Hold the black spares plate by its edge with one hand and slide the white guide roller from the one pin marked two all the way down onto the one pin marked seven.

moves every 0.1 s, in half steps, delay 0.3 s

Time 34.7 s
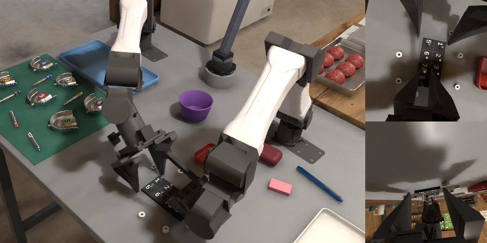C540 R502677402553565446566507575075 L511675391471588537569493572022

R477408544 L600432509499500498500
R470392548495496499500 L589446510
R464388558 L568464514501502497500
R460400574 L543478514
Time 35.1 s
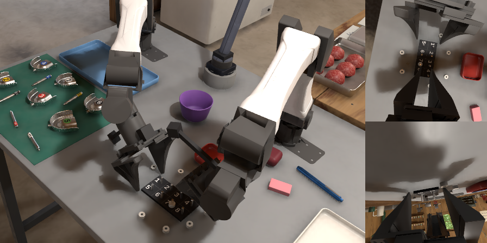C540 R501676404553567448566505575075 L518662391469588535569496572022

R464416577
R469436569499498498500
R479454552
R490470534 L512494509499502498500
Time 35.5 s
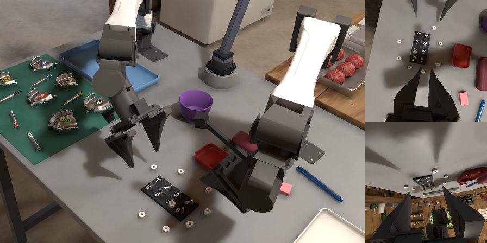C540 R495662412553566447566507575075 L527657391469588535569496573022

hold
hold
R502486515 L510494506
hold
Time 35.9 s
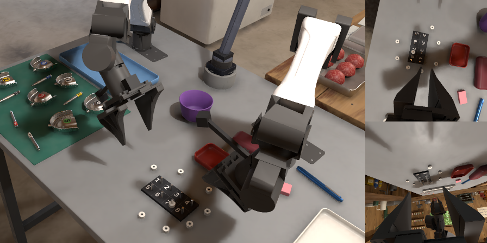C540 R492657418553565446567507574075 L528657391469588536569495572022

hold
hold
hold
hold
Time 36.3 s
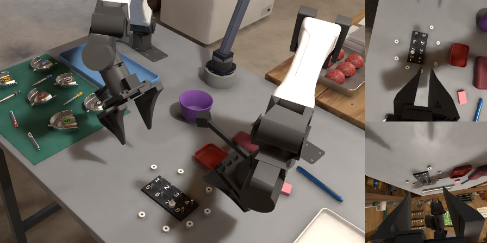C540 R492657418553566447566507574075 L528657391469588536569495572022

hold
hold
hold
hold
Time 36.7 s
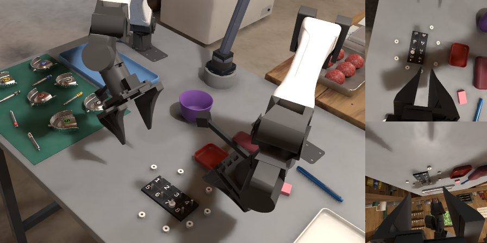C540 R492657418553566447566507574075 L528657391469588536569495572022

hold
hold
hold
hold
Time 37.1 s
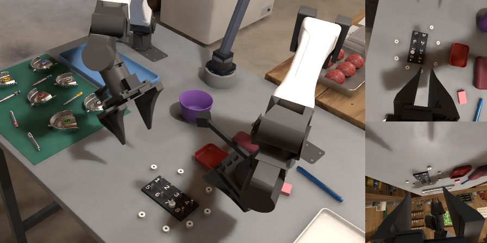C540 R492657418553566447566507574075 L528657391469588536569495572022

done
